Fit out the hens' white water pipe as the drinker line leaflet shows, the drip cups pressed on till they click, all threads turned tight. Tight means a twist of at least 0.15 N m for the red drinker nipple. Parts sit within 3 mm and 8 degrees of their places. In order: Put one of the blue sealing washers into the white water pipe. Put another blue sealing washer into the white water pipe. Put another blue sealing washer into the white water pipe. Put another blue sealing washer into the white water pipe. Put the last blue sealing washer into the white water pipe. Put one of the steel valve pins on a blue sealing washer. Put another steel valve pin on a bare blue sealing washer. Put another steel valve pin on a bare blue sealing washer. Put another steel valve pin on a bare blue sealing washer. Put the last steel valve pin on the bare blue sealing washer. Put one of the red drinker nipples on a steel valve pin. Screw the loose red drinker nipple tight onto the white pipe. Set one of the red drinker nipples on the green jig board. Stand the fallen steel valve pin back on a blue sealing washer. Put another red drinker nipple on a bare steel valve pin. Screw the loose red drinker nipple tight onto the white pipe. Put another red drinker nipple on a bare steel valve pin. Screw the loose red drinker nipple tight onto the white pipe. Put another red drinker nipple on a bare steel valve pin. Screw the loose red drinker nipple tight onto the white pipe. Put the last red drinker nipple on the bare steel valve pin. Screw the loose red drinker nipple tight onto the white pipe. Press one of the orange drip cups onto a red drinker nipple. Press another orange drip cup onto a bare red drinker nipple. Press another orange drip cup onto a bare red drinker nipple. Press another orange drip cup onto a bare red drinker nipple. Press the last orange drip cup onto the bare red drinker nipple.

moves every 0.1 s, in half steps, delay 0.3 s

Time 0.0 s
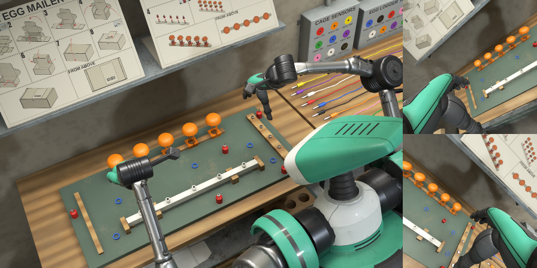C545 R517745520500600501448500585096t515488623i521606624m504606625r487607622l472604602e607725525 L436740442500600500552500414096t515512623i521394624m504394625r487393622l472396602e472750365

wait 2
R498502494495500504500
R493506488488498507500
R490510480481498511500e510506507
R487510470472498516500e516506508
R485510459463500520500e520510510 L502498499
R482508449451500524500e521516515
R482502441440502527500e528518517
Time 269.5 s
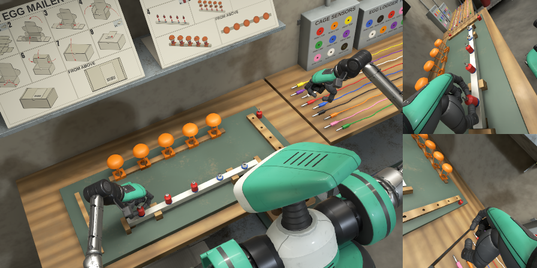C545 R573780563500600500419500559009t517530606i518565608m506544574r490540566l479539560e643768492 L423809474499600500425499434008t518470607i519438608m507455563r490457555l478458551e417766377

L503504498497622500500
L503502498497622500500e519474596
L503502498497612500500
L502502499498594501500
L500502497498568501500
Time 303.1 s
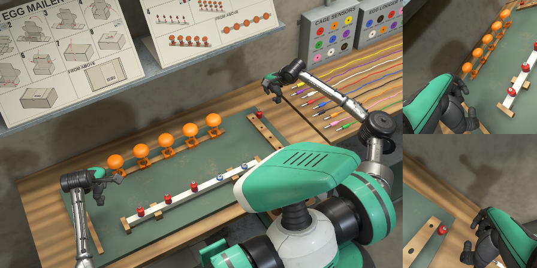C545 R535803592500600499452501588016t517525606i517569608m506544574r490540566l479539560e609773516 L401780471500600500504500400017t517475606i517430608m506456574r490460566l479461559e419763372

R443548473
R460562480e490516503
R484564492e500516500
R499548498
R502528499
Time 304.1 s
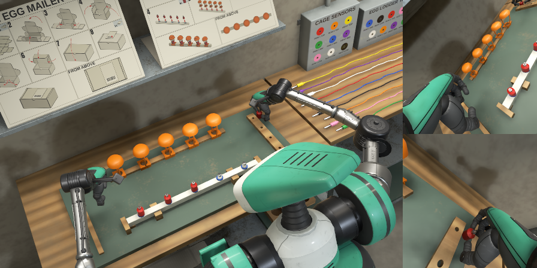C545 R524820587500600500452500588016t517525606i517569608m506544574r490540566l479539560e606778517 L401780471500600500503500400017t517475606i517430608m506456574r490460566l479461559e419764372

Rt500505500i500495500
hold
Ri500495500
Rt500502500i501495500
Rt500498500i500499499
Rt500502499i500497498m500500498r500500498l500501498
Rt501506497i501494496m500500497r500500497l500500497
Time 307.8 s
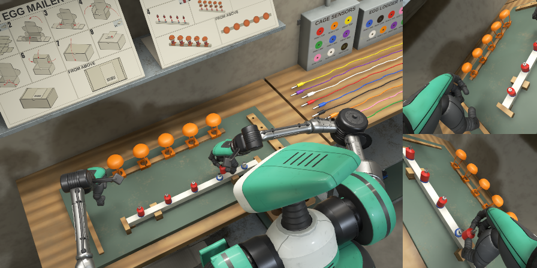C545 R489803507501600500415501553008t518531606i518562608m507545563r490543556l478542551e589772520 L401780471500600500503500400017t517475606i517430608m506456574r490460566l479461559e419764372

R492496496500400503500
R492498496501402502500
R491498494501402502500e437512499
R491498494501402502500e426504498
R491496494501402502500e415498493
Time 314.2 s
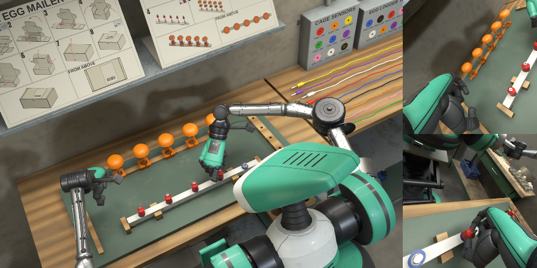C545 R485809507501600501455502411008t518530606i518562608m507545563r490543556l478542551e574756517 L401780471500600500503500400017t517475606i517430608m506456574r490460566l479461559e419764372

R501498494498596501500e510384440
R500498493498586501500
R500498493500572500500
R498498491500560500500e442392398
R500500493499556498500e434410397
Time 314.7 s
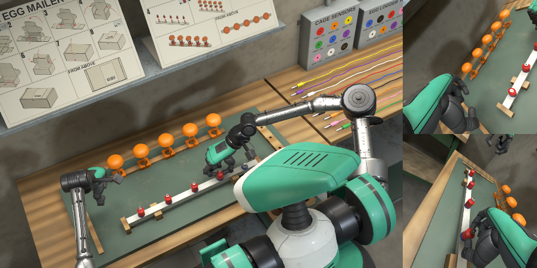C545 R485809507500600500401500488008t517530607i518562608m507545563r490543556l478542551e590736510 L401780471500600500503500400017t517475606i517430608m506456574r490460566l479461559e419764372

R500500493499558498500e451446427
R500500493499564498500e466476461
R500500493500574500500t504512494i502488495e471494484
R497500492500582500500e465506503
R497502492500596497500e455528526
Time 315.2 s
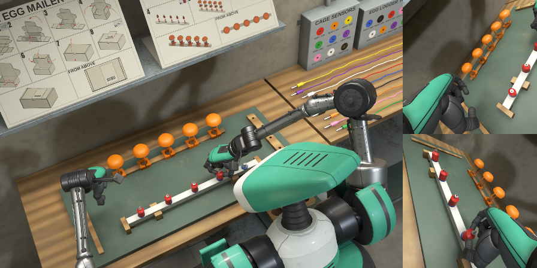C545 R486809507500600499410501543008t516530607i518562607m507545563r490543556l478542551e579713488 L401780471500600500503500400017t517475606i517430608m506456574r490460566l479461559e419764372

R497502492498610497500e442550546
R497502492498618497500e428574558
R497500492499620498500e420592560
R497500492499620498500e415584536
R495500494498620497500
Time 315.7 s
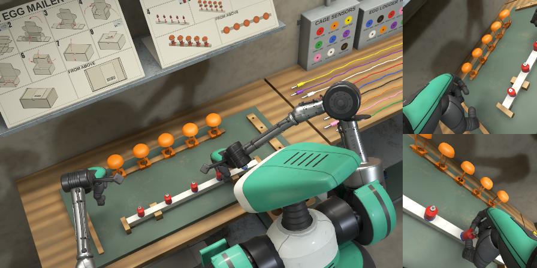C545 R487809507499600500466500594008t516531607i518562608m507545563r490543556l478542551e569717492 L401780471500600500503500400017t517475606i517430608m506456574r490460566l479461559e419764372

R495500494498622497500e421558494
R494500495499620498500e436588515
R495500496499604498500e455592523
R497502500497582500500e470548503 Le500498500
R499502498499550498500
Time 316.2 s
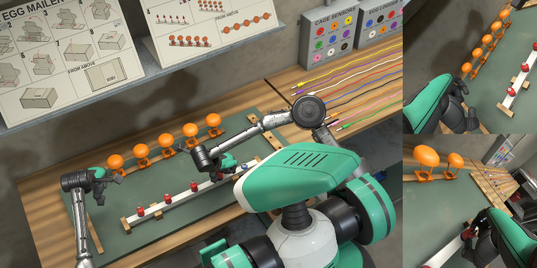C545 R486809506500600500566500575008t518531607i518563608m507545563r490543556l478542551e550735498 L401780471500600500503500400017t517475606i517430608m506456574r490460566l479461559e419764372

hold
hold
R500500500
Rt501509495i502490495
Rt501504498i501496498
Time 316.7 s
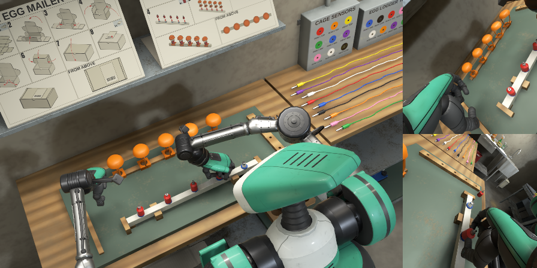C545 R486809506501600501597499525008t518531607i518562608m507545563r490543556l478542551e543747500 L401780470500600500503500400017t517475606i517430608m506456574r490460566l479461559e419764372

Rt500499500i500501500
hold
R500500500t500498500i500502500
Rt500497500i500502500
Rt499495500i499506500m500500501r500499501l500500501
Rm500499505r500498504l500498504
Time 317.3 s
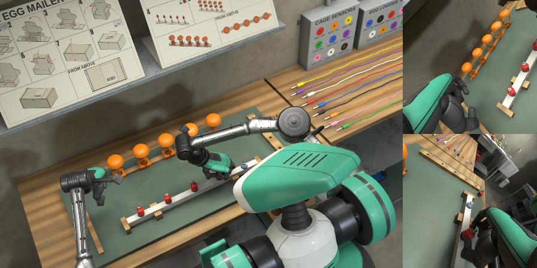C545 R486809506500600500597500525010t518529607i518564608m507545563r490543556l478542551e543747500 L401780471500600500503500400017t517475606i517430608m506456574r490460566l479461559e419764372

Rt499498500i499503500m500499506l500499503
Rm500500506r500498506l501498505
R500498500500498500500t500501500m500500506r500500504l501500503
R503494500500474500500m500500505r500500504l500500503e510502510
R503490500501446502500r500500502l500500502e520482507
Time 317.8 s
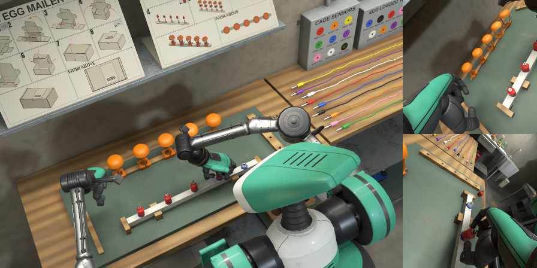C545 R486809506500600500597500525017t517525607i517569608m507544568r490541559l478540554e543747500 L401780471500600500503500400017t517475606i517430608m506456574r490460566l479461559e419764372

R502492499501416502500m500500502r500499503e533440491
R502496499501394502500r500500502l500500501e549420486
R504500499501382502500r500500502l501500501
R504500502501380502500
R502500503501380502500
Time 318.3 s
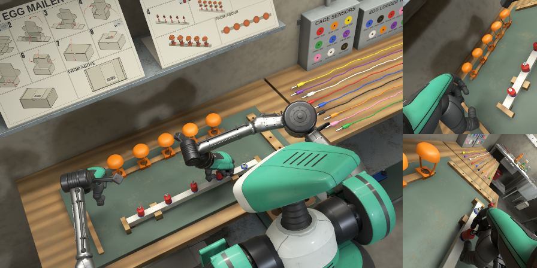C545 R486808506500600500577500564016t517525607i517569608m507544574r490540565l478540558e547742500 L401780471500600500503500400017t517475606i517430608m506456574r490460566l479461559e419764372

R500500503501382502500l500499501
R501498502501382502500e607512537
R501500502501382502500
R501500502501382502500e604534530
R500500503501386502500
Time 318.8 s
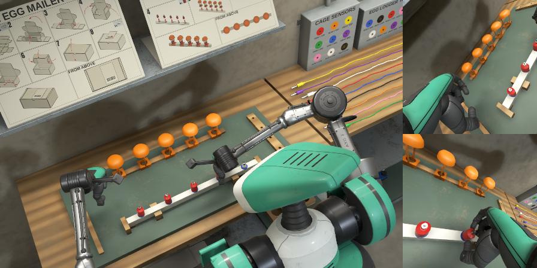C545 R486808506500600500481500598016t517526607i517569608m507544574r490540566l479539559e567734506 L401780471500600500503500400017t517475606i517430608m506456574r490460566l479461559e419764372

R500498503501394502500
R498500504501404502500e545548517
R497500502500410500500m499500501
R497500502500412500500e509574523
R498500501501412502500e493604528
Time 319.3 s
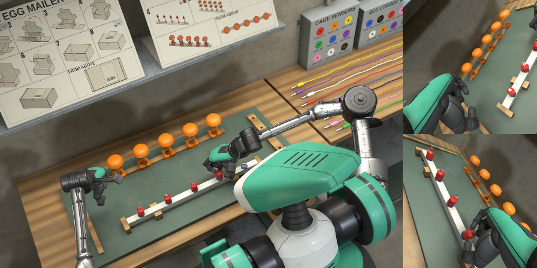C545 R486808507500600500407500537016t517526607i517569608m507544574r490540566l479539560e591743514 L401780471500600500503500400017t517475606i517430608m506456574r490460566l479461559e419763372

R500502503501406502500e471614524
R500502503500394500500
R498500501500382500500
R498500497501378502500
R499500496501378502500e390508487
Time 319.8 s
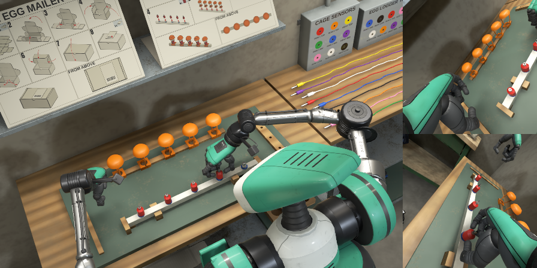C545 R485808507500600500409500458016t517526607i517569608m506543575r490540566l479539560e591764519 L401780471500600500503500400017t517475606i517430608m506456574r490460566l479461559e419764372

R498502497501380502500m501500500e386488477
R498500497503380500500
R499502496504380499500e389472458
R500502497504388499500e407456455
R500506497504406499500e433444457
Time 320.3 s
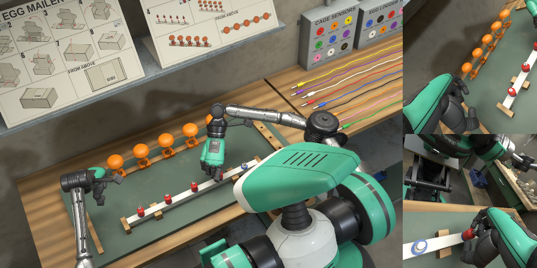C545 R485809506499600499492499400016t517526607i517569608m506543574r490540566l479539560e567771517 L401780471500600500503500400017t517475606i517430608m506456574r490460566l479461559e419764372

R502508499504434499500e456448468
R501504502503466500500e477466482
hold
Rm499500500
R501500502
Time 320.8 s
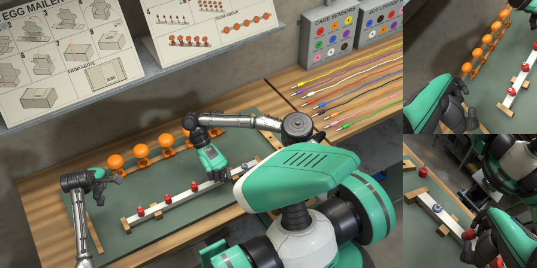C545 R485810506500600500566500425016t517526607i517569608m507543574r490540566l479539560e547761508 L401780471500600500503500400017t517475606i517430608m506456574r490460566l479461559e419764372

Rt500504500i501495500
Rt500505500i501494500
hold
Rt500499500i501494500
Rt500497499i501494499
Rt500501498i500496497r500500499
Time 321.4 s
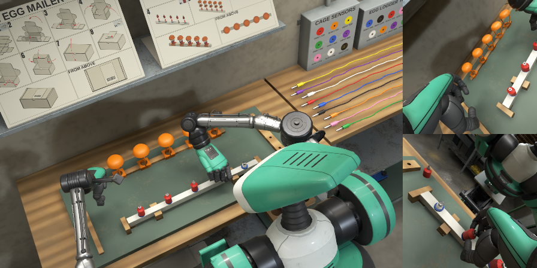C545 R485810506500600500567500426011t517528607i518566608m506543574r490540566l479539560e546760507 L401780471500600500503500400017t517475606i517430608m506456574r490460566l479461559e419764372

Rt501507497i501493495m501500497r500500497l501500498
Rt501509497i501493496
R500498500500508500500t500507497i501494497m500500497r500500497l501500497
R500498500500534500500t500503499i501495498m500500497r500500497l501500497
R501498502500564500500t500502499i501495498m500500497r500500497
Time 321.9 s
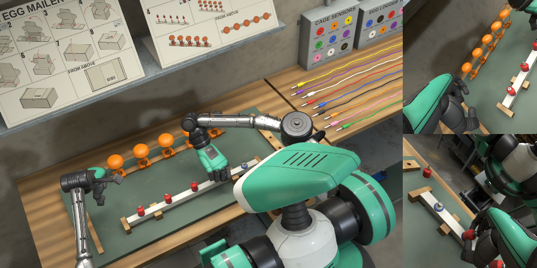C545 R485810506500600500567500426009t517528606i518562607m506543573r490540565l479539559e546760507 L401780471500600500503500400017t517475606i517430608m506456574r490460566l479461559e419764372

R501498502500592500500m500500497r500500497l500500498e566498536
R501498502497610500500t501503498i501493497m500500497r500500497l500500498
R501496502497618500500t501505497i501492496m500500497l500500498e605486537
R501496502497620500500t501506497i502491495m500500497r500501497l500501498
R503496500498620501500t501507496i502490494m500500497e615468517
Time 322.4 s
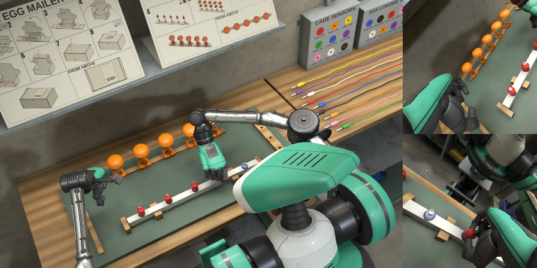C545 R485810506500600501533501406008t517530606i518562608m506543568r490540561l479539555e554760511 L401780471500600500503500400017t517475606i517430608m506456574r490460566l479461559e419764372

R503496500498620501500t501508496i502489494m500501498l500501499
R503496498498620501500i502488494r499501499l500501499e594440490
R502496496498616501500m500501499 Le498504501
R501496494500604503500r499501499l500501499e539402459
R499500496498594501500
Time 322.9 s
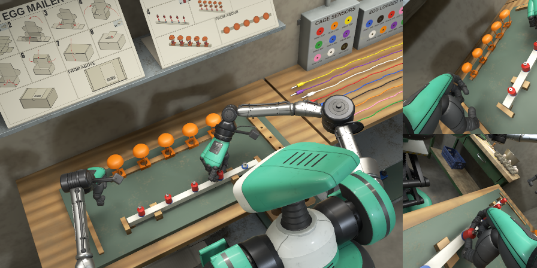C545 R485810507502600500434501424008t517530606i518563608m506544564r491541557l479540552e581754517 L401780471500600500503500400017t517475606i517430608m506456574r490460566l479461559e419764372

R499498496500582500500
R500498493500570500500e455380409
R497498492500562500500
R498498494502560499500e429408391
R500500493500562497500t502509494i502490494r500501499l500501500e446444423
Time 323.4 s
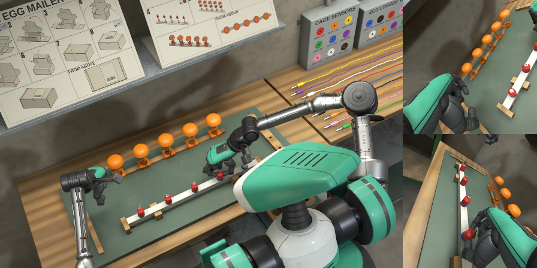C545 R486810507500600499400500504008t517530607i518562608m506545563r490542556l478541551e589730506 L401780471500600500503500400017t517475606i517430608m506456574r490460566l479461559e419764372

R500500493500568497500e461476461
R498500494500574497500e470498490
R498500494500582497500e467514512
R495500494500598497500e456536535
R497500492500610497500e441558551
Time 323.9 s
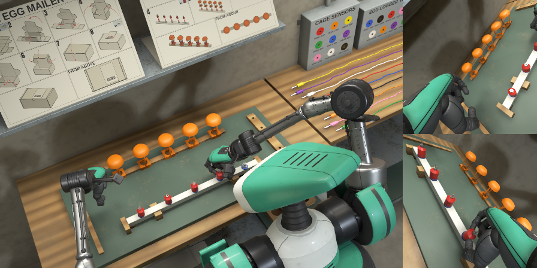C545 R486810507500600499418501557008t516530607i518563608m506545563r490543556l478542551e576712487 L401780471500600500503500400017t517475606i517430608m506456574r490460566l479461559e419764372

R496500495499618498500e427580559
R496500495499620498500e420590554
R496500495499620496500
R498500494499618496500
R496498495499618498500e429570505
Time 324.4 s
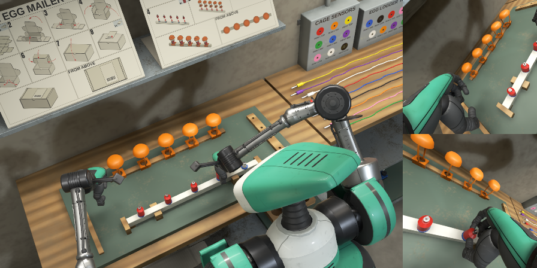C545 R486810507499600499492501600008t516531606i518563608m506545563r490543556l478542551e565723496 L401780471500600500503500400017t517475606i517430608m506456574r490460566l479461559e419764372

R498498497499612498500e450596527
R499502498498596497500e461588524
R500500500498570497500
R500498497499536498500
Rt501507497i502489495
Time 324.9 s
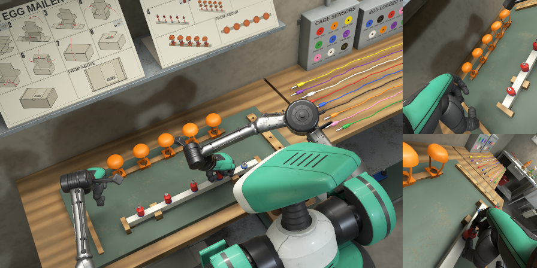C545 R486810506499600500582501557008t517531606i518563608m506545563r490543556l478542551e547742500 L401780471500600500503500400017t517475606i517430608m506456574r490460566l479461559e419764372

Rt501503498i501492497
Rt501500499i501494498
hold
Rt500501499i501495498
Ri500498499
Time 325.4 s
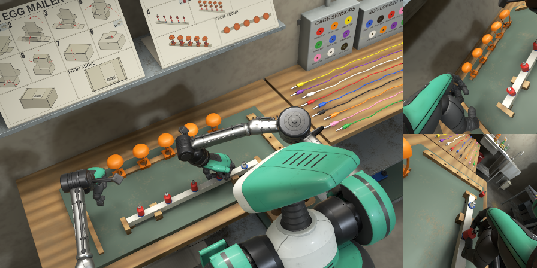C545 R486810506500600500596500528008t517531606i518563608m506545563r490543556l478542551e543748501 L401780471500600500503500400017t517475606i517430608m506456574r490460566l479461559e419764372

Rt500501500i500501500
Rt500499500
R500500500t500498500i500502500
Rt500497500i500502500
Rt500496500i500503500
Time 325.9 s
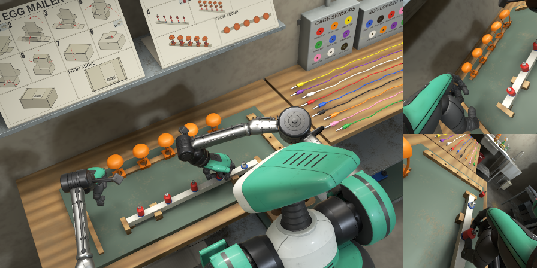C545 R486810506500600500596500529009t517530606i518563608m506545563r490543556l478542551e543748501 L401780471500600500503500400017t517475606i517430608m506456574r490460566l479461559e419764372

Ri500503500
Rm500499505r500498504l501498503
Rm500498507r500499503l500499503
Rm500499509r500498507l500499504
R502496499500482500500m500500506r500499504l500499502
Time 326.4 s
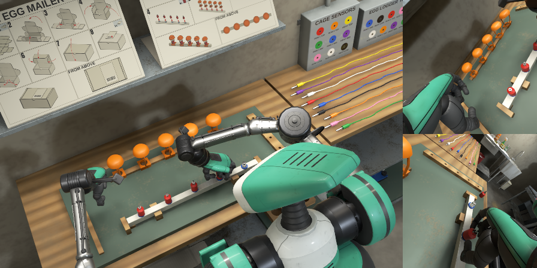C545 R485810506500600500596500529015t517526606i518567608m506545563r490543556l478542551e543748501 L401780471500600500503500400017t517475606i517430608m506456574r490460566l479461559e419764372

R503492500501456502500m500501504l501498504e517478502
R503490500501424502500r500500502e531442492
R504494499501400502500r500500502l501499503e546434495
R504496499501386502500m500500501r500500502
R504500502501382502500r500500502l500500502
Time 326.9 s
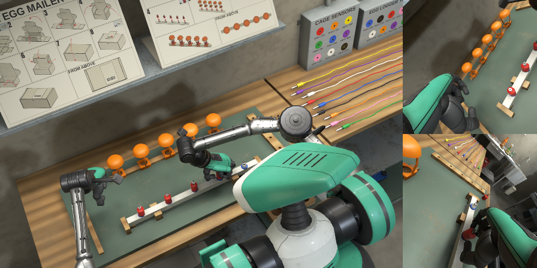C545 R486809506500600500591500542016t517525606i518568608m506543573r490540562l478540556e545747502 L401780471500600500503500400017t517475606i517430608m506456574r490460566l479461559e419764372

R502500503501382502500
R501498502501382502500
R501496502501382502500e605508534
R501498502501382502500
R501498502501384502500e605530527
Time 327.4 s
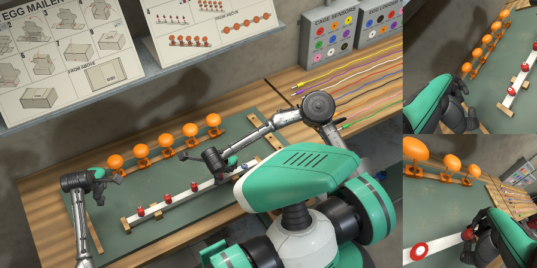C545 R486809506500600499516501599016t517525606i518568608m506544574r490540565l478539560e561737506 L401780471500600500503500400017t517475606i517430608m506456574r490460566l479461559e419764372

R500500503501386502500
R498500504501392502500e576544518
R498500504500400503500
R498498504500406503500
R498500504501408502500
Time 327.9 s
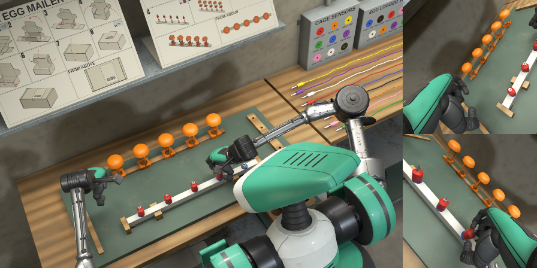C545 R486809506501600500423501563016t517525606i518568608m506544574r490540566l478539560e587742513 L401780471500600500503500400017t517475606i517430608m506456574r490460566l479461559e419764372

R498500501501408502500e491584522
R498500501500406500500e471600521
R501502502500398500500
R498500501501388502500
R498500497501382502500
